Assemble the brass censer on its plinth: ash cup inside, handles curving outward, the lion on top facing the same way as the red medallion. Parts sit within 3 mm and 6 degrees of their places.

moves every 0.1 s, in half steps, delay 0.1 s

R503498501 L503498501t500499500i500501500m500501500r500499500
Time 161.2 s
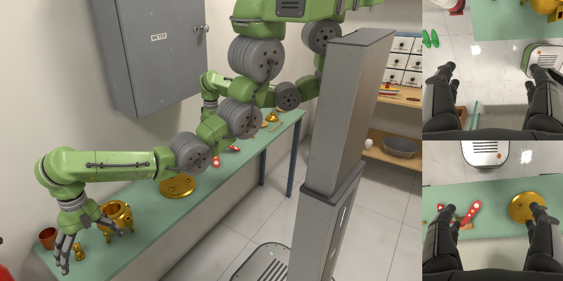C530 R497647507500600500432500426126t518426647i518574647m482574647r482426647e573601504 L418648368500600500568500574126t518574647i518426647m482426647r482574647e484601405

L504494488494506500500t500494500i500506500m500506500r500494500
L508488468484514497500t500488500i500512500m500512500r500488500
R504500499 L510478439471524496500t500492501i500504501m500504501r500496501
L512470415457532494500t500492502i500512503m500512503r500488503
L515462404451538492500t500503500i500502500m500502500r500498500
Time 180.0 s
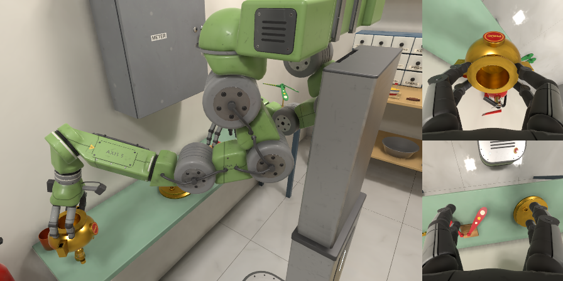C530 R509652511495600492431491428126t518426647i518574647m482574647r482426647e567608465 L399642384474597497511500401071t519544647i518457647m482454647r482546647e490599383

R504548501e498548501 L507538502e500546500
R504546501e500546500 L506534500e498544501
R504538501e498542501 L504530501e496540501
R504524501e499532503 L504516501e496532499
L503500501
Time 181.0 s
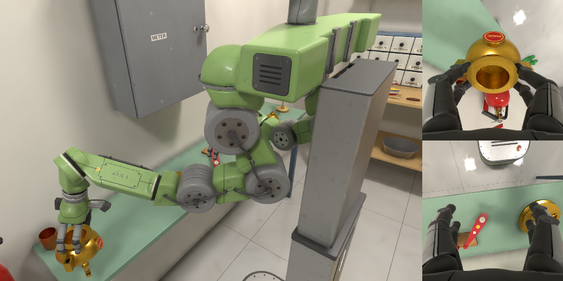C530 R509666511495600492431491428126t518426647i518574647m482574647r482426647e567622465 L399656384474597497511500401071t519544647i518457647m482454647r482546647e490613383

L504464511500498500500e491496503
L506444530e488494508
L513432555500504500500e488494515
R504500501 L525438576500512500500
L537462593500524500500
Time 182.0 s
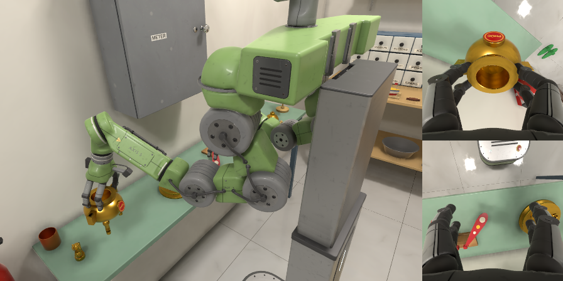C530 R509666512495600492431491428126t518426647i518574647m482574647r482426647e567623465 L411645418475597505482500402071t519544647i518457647m482454647r482546647e493614389

L549506601500538500500
L550506599502538499500
L555508595502538499500
L561512589502538499500
L571518581501538497500
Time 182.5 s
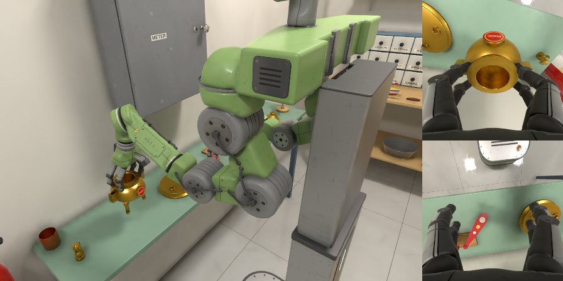C530 R509666512495600492431491428126t518426647i518574647m482574647r482426647e567623465 L421649441478597512453500412071t519544647i518457647m482454647r482546647e495615393

L570520571501536497500
L560516555502530499500
L541508537502520499500
L521498516
L507492502500502500500
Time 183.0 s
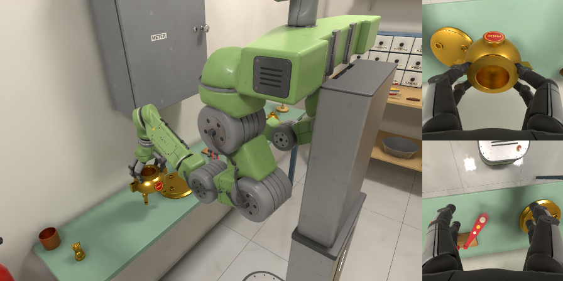C530 R510666512495600492431491428126t518426647i518574647m482574647r482426647e567623465 L437655459483597517430501428071t519544647i518457647m482454647r482546647e498618395

hold
hold
L501492497
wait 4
L503492497
L502492495
hold
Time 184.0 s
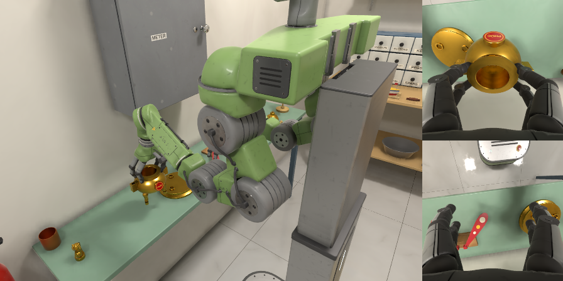C530 R510666512495600492431491428126t518426647i518574647m482574647r482426647e567623465 L437655459484597517430501428071t519544647i518457647m482454647r482546647e498618395

hold
hold
L514492514
L524492532500502500500
L536492553500504500500
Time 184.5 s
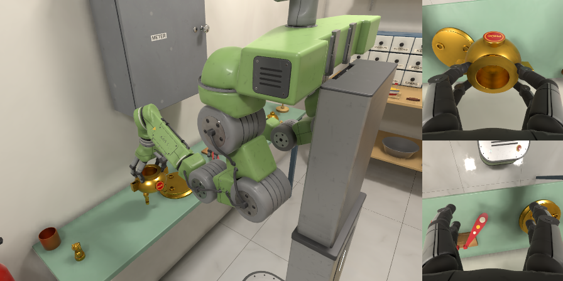C530 R509666512495600492431491428126t518426647i518574647m482574647r482426647e567623465 L438655460484597517430501428071t519544647i518457647m482454647r482546647e499618396

L544494565500504500500
L550494576502506499500
L553494577502506499500
L550492574502506499500
L548494570
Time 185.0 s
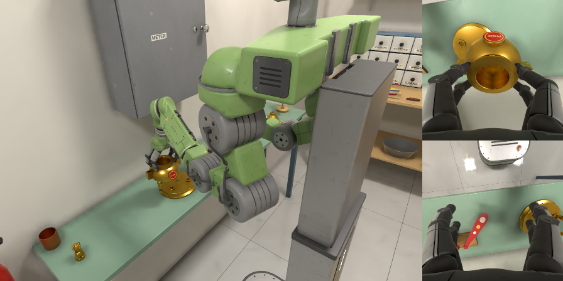C530 R510666512495600492431491428126t518426647i518574647m482574647r482426647e567623465 L449655479485597517427501432071t519544647i518457647m482454647r482546647e498617403

L540500558502504499500
L533510544
L518516521
L508518504
L501516496
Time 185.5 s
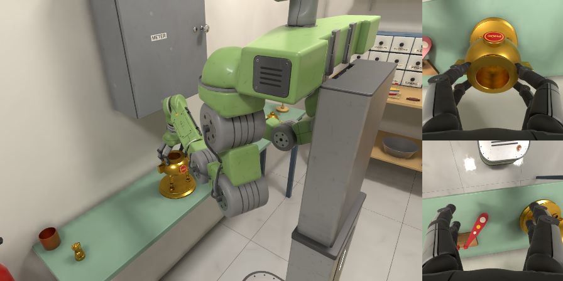C530 R510666512495600492431490428126t518426647i518574647m482574647r482426647e567623465 L457659491485597518426501433071t519544647i518457647m482454647r482546647e498616411

L501510496
L501504496
L501500496
L501498497
hold
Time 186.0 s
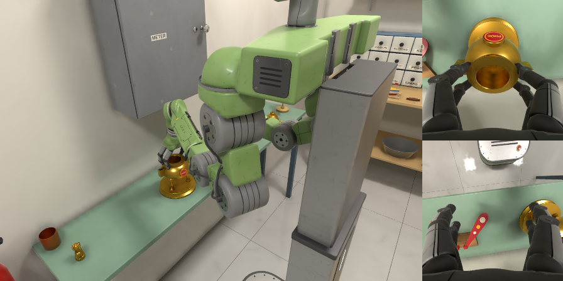C530 R510666512495600492431490428126t518426647i518574647m482574647r482426647e567623465 L456663491486597518425502433071t519544647i518457647m482454647r482546647e498618411

L503492497
hold
L501498497t500482498i500531494m500534494r500466494
L501498497t500494500i500511500m500512500r500488500
Lt500501500i500499500m500499500r500501500
Lt500501500i500499500m500499500r500501500
Lt500502500i500499500m500499500r500501500
Lt500502500i500498500m500499500r500501500
Lt500506500i500494500m500495500r500505500
Lt500509500i500490500m500491500r500509500
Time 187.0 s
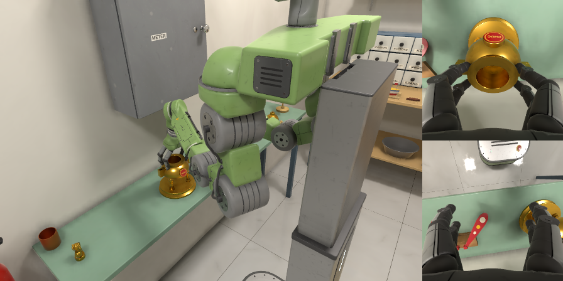C530 R510666512495600492431490428126t518426647i518574647m482574647r482426647e567623465 L456663491485597519426502433078t519547647i518453647m482450647r482550647e498618411

Lt500507500i500492500m500493500r500507500
Li500496500m500498500r500502500
hold
hold
L501496497
L502484495
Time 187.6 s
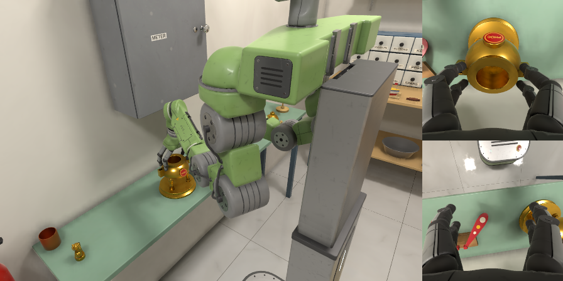C530 R510666512495600492431490428126t518426647i518574647m482574647r482426647e567623465 L457663491485597518426501433094t519555647i518445647m482444647r482556647e498618411

L506470492
L507460491
L506454492
L506450492
L506452492
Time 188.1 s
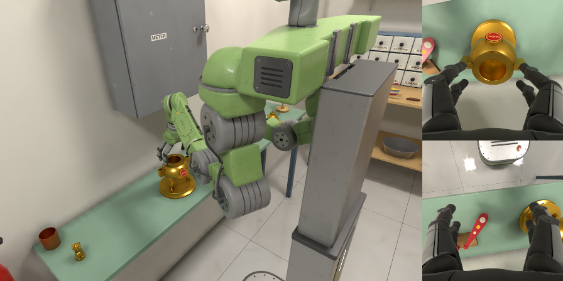C530 R510666512495600492431490428126t518426647i518574647m482574647r482426647e567623465 L458655489485597519426502433094t519555647i518445647m482444647r482556647e498615410

L504468494
hold
hold
hold
L501498497
hold
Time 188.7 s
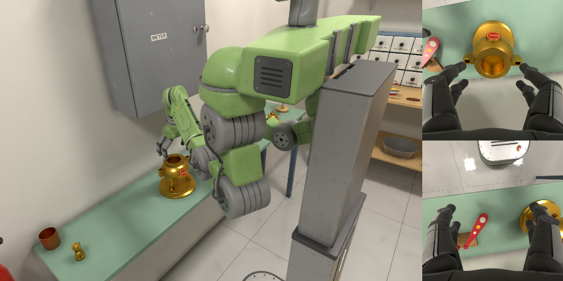C530 R510666512495600492431490428126t518426647i518574647m482574647r482426647e567623465 L458649488485597518426502433094t519555647i518445647m482444647r482556647e498612410

L494498489501500502500t500493500i500504500m500504500r500495500
L482498473i500509500m500510500r500490500
L465498449503498503500i500504500r500496500
L448500425504498505500t500499500i500504500m500504500r500496500
L437500412505496507500i500503500m500502500r500497500
L434500409505496507500t500499500
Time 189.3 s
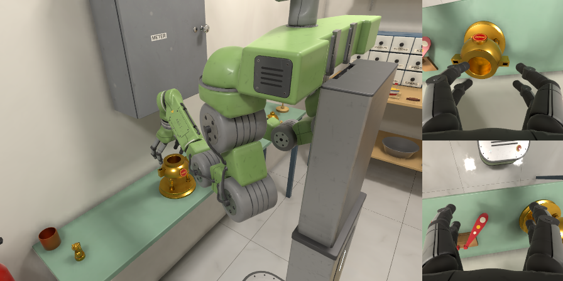C530 R510666512495600492431490428126t518426647i518574647m482574647r482426647e567623465 L451649479483596520426501433082t519549647i518451647m482453647r482549647e499614404

L434498409505496507500t500497500
L432498410505496507500t500495500i500508500m500509500r500492500
L431500414505496507500t500499500i500501500m500501500r500499500
L429500415503496508500t500496500i500506500m500506500r500494500
L426500418503496509500t500501500i500497500m500496500r500503500
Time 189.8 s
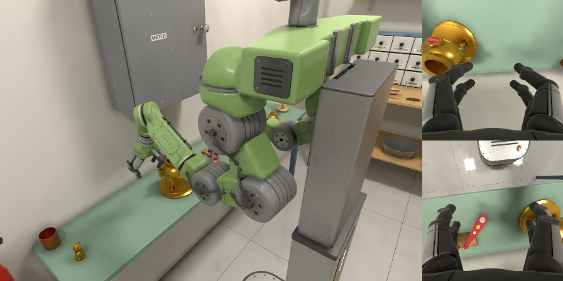C530 R510666512495600492431490428126t518426647i518574647m482574647r482426647e567623465 L434649457477594524428501430072t519545647i518457647m482458647r482543647e500618392

L422500424505496509500
L416500430505496507500
L413498433505494507500
L411498434505494507500
L413500433505496507500
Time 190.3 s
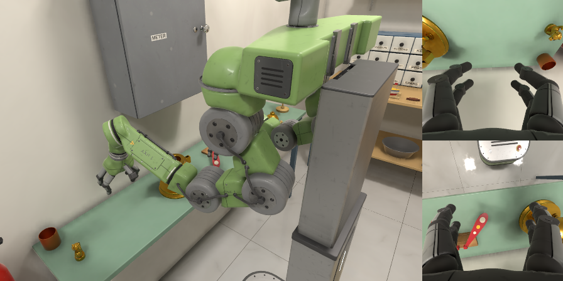C530 R510666512495600492431490428126t518426647i518574647m482574647r482426647e567623465 L412649437471592528431500428075t519546647i518455647m482454647r482545647e495620390

L413498433505496509500
L413498433505496509500
L411498434505496509500
L411498434505496507500
L412500438505494507500
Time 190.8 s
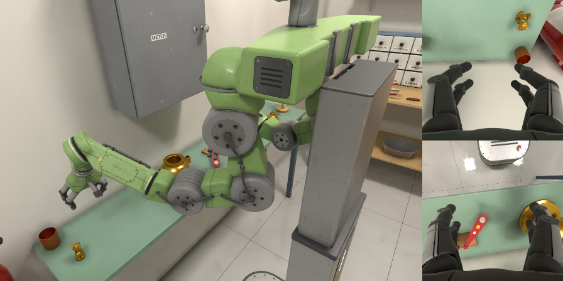C530 R510666512495600492431490428126t518426647i518574647m482574647r482426647e567623465 L389649420465588531433500426075t519546647i518455647m482454647r482545647e482620387

L411504440505494509500
L411520453505496509500
L414542473507496508500
L425566497507494508500
L436582518505494509500
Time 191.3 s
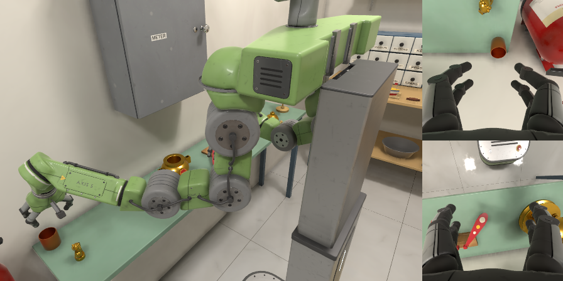C530 R510666511495600492431490428126t518426647i518574647m482574647r482426647e567623465 L366654407460585535435500424076t519546647i518455647m482454647r482545647e466618383

L451578528505496509500
L463562528
L480538520502498506500
L493516511
hold
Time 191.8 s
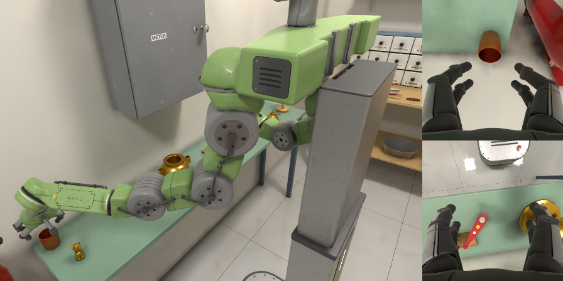C530 R509666511495600492431491428126t518426647i518574647m482574647r482426647e567623465 L353671411455581537437500422076t519546647i518455647m482454647r482545647e459620384

hold
L503498503
hold
hold
hold
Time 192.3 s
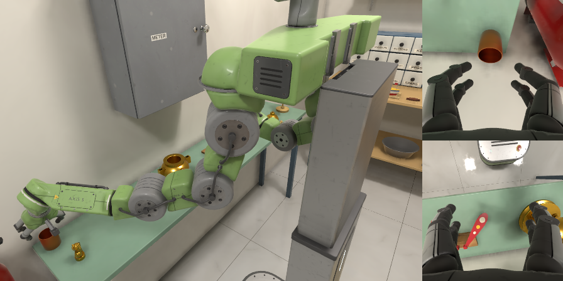C530 R510666511495600492431491428126t518426647i518574647m482574647r482426647e567623465 L353671412454581537438500422076t519546647i518455647m482454647r482545647e459621385

hold
hold
L498514511
L493532522t500497500i500502500m500502500r500498500
L493538522t500495500i500504500m500504500r500495500
L493530515
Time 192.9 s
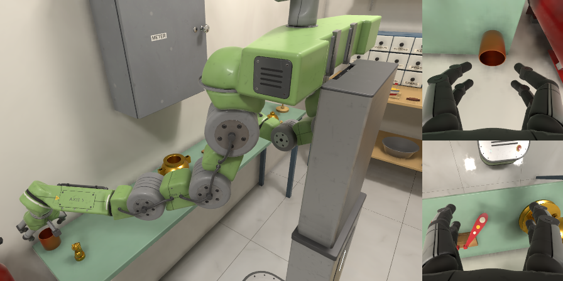C530 R510666511495600492431491428126t518426647i518574647m482574647r482426647e567623465 L352676415454581537438500422073t519545647i518455647m482455647r482545647e458621386

L496526508t500495500i500504500m500504500r500495500
L499520504500498500500t500499500i500501500m500501500r500499500
L501510502t500493499i500510499m500510499r500490499
Lt500499500i500502500m500502500r500499500
Lt500495499i500506499m500506499r500494499
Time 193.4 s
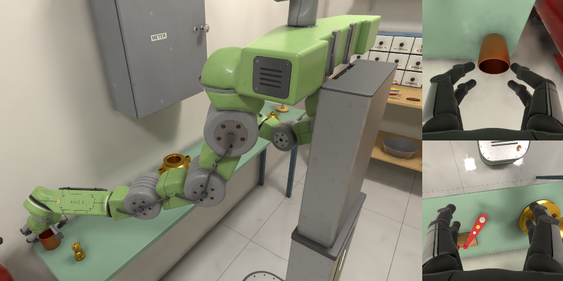C530 R510666511495600492431491428126t518426647i518574647m482574647r482426647e567623465 L350682416454581536438500421059t519537646i518463647m482462647r482536647e456622387

Lt500498500i500502500m500502500r500498500
Lt500495500i500505500m500505500r500495500
Lt500501500i500500501m500505500r500495500
Lm500505500
Lt500495500i500508499m500507499r500494499
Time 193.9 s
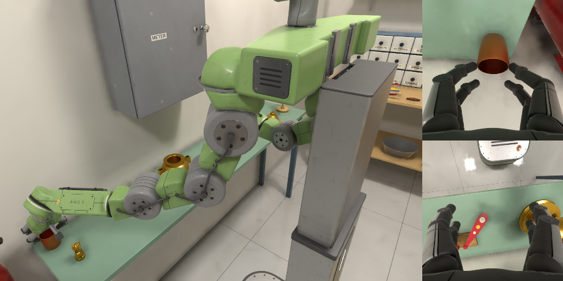C530 R510666511495600492431491428126t518426647i518574647m482574647r482426647e567623465 L350682416454581536438500421056t519536646i518464647m482468647r482531646e456622387

Lt500482496i500525493m500521494r500479494
Lt500472492i500538486m500534487r500466487
Lt500470490i500541483m500532485r500468485
Lt500471491i500540485m500517493r500483493
L502488499t500477494i500532490m500503500r500497500
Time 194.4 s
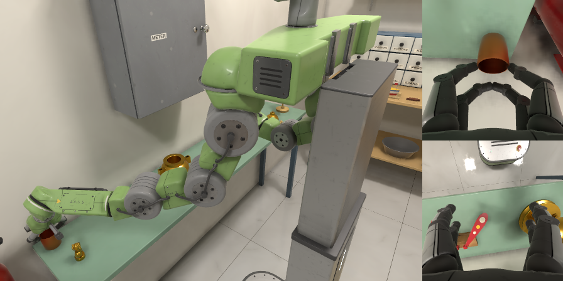C530 R510666511495600492431491428126t518426647i518574647m482574647r482426647e567623465 L350681416454581536438500421050t519533646i518467646m482494638r482505638e456622387

L502476499t500483497i500525494m500496503r500504503
L504472499t500491499i500516497m500491504r500509504
L502468499t500496500i500507499m500488505r500512505
Lt500498499i500503499m500486504r500513504
L503488501t500498500i500502500r500510503
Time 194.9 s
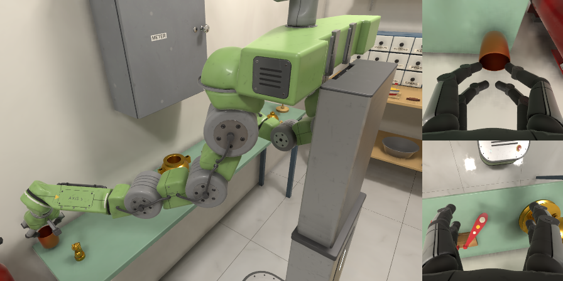C530 R509666511495600492431491428126t518426647i518574647m482574647r482426647e567623465 L350676416454581536438500421039t519529646i518474646m482484644r482515644e456621387

hold
Lt500502501i500496501m500492502r500509502
Lr500507501
hold
Lm500498500
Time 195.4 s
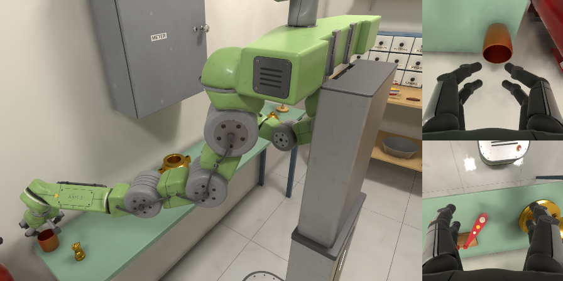C530 R510666511495600492431491428126t518426647i518574647m482574647r482426647e567623465 L350675416454581536438500421040t519528647i518472646m482472647r482528647e456620387

hold
Lt500501500i500499500r500501500
L506492494t500507500i500493500m500494500r500507500
L512486485t500509500i500490500m500491500r500509500
L517482481i500492500
L517482481500502500500t499500500i500499500m500499500r500501500
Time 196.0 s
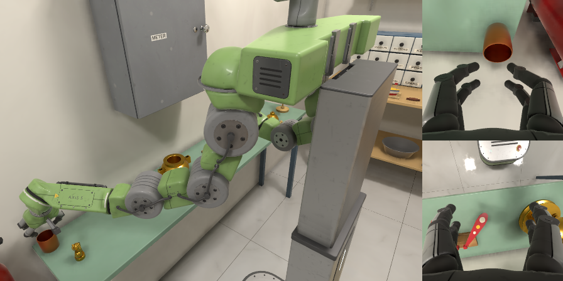C530 R509666511495600492431491428126t518426647i518574647m482574647r482426647e567623465 L351675416454581536438500421048t519533647i518468647m482468647r482532647e457621386

L512488485t500504500i500496500m500496500r500504500
L506494492t500509500i500491500m500491500r500509500
hold
hold
Lr500503500
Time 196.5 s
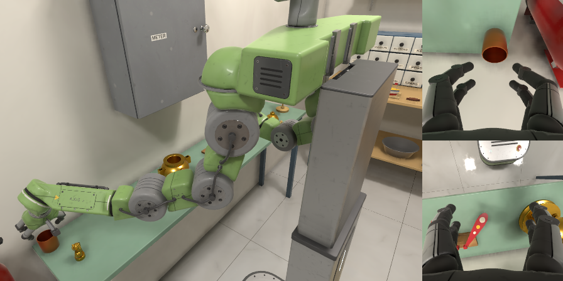C530 R510666511495600492431491428126t518426647i518574647m482574647r482426647e567623465 L353672412454581537438500422071t519544647i518457647m482457647r482543647e459621385

hold
Li500499500m500499500
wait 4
L503498501
hold
hold
L495516504
L489534506t500497500i500503500m500503500r500498500
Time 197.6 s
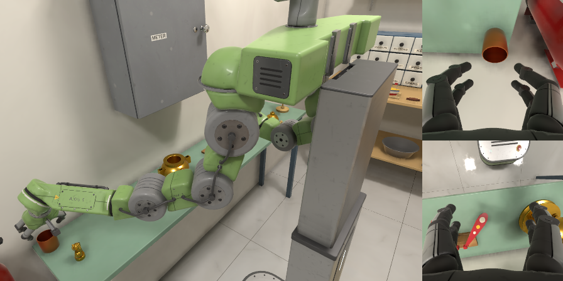C530 R510666511495600492431491428126t518426647i518574647m482574647r482426647e567623465 L353672412454581537438500422075t519546647i518454647m482454647r482546647e459621385

L487538507t500495500i500505500m500505500r500495500
L491528505t500495500i500505500
L496524506t500496500i500505500m500505500r500495500
L499520504t500496500i500506500m500505500r500495500
L501512502t500490499i500515498m500515498r500485498
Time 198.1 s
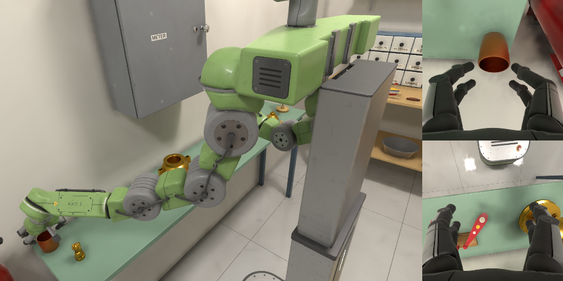C530 R509666511495600492431491428126t518426647i518574647m482574647r482426647e567623465 L350681414454581537437500422064t519540647i518460647m482460647r482540647e456621386

Lt499500500i500500501m500501500r500499500
Lt500502500i500496500m500497500r500503500
Lt500501500i500499500m500502500r500498500
Lt500494500i500509499m500509499r500491499
Lt500482497i500526494m500526494r500474494
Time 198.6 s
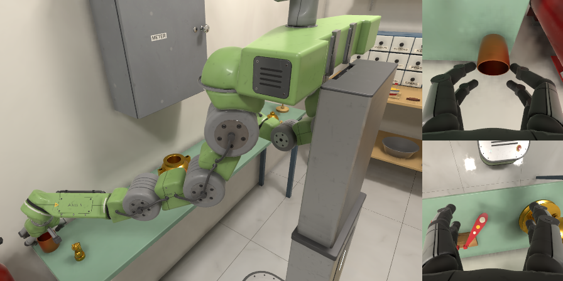C530 R510666511495600492431491428126t518426647i518574647m482574647r482426647e567623465 L350683414454581537438500422058t518538646i518463646m482466646r482534646e455621386

Lt501500500i500500501m500501500r500499500
Lt500493499i500509499m500504500r500496500
Lt500482495i500525493m500513496r500487496
Lt500472492i500538486m500529488r500470488
Lt500474492i500536487m500523490r500477490
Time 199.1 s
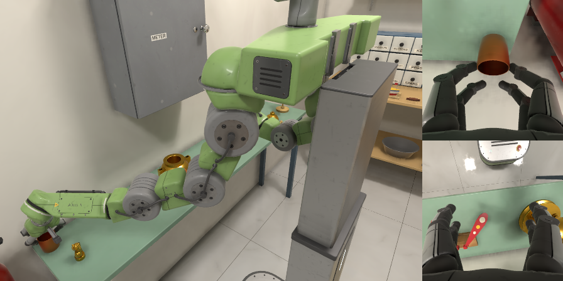C530 R510666511495600492431491428126t518426647i518574647m482574647r482426647e567623465 L350683414454581537438500422051t518534646i518467646m482485643r482515643e455622386

L502494499t500479495i500530491m500506498r500494498
L502484499t500485497i500523494m500495503r500505503
L503472501t500489498i500517496m500490504r500510504
L504466501t500492499i500512498m500488505r500513505
L504468501t500494499i500509498m500488503r500512503
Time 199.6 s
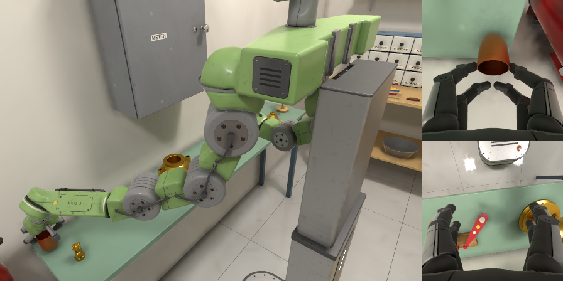C530 R509666511495600492431491428126t518426647i518574647m482574647r482426647e567623465 L350679414454581537438500422052t519535647i518467646m482488642r482512642e455621386

L504480499m500492502r500508502
L502488499t500491499i500512498m500499500r500501500
Lt500487497i500518496m500507498r500493498
Lt500483496i500524494m500513496r500487496
Lt500484496m500510496r500490496
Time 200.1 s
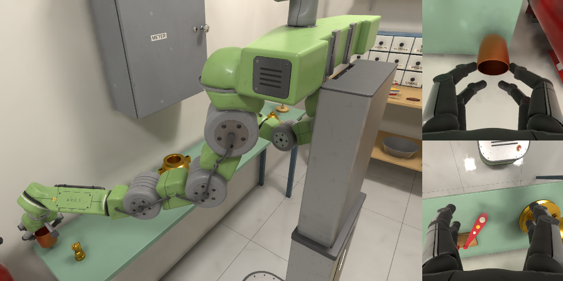C530 R509666511495600492431491428126t518426647i518574647m482574647r482426647e567623465 L350676414454581537438500422052t519534647i518467646m482483644r482517644e456620386

Lt500483496m500507498r500494498
Lt500486497i501520496m500499501r500501501
Lt500488498i501517497m500494503r500506503
L505496502t500491499i501512498m500490504r500510504
L518488515t500493499i501511498m500490503r500509503
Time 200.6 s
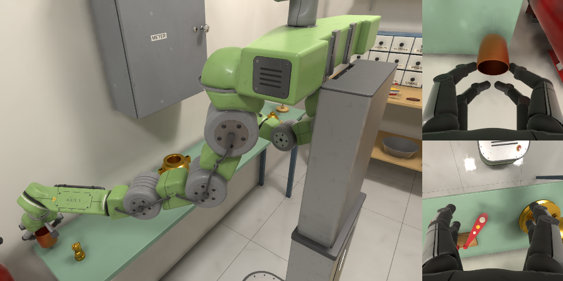C530 R510666511495600492431491428126t518426647i518574647m482574647r482426647e567623465 L350676414454581537438500422052t519534647i518466647m482487643r482513643e456620386

L537478532500502500500t500494499i501510499r500507502
L559468553500506500500t500493499i501511499r500503501
L575458569500508500500t500490498i501515497m500503499r500497499
L584454574500508500500t500487498i501519496m500507498r500493498
L584454576500508500500i501519496
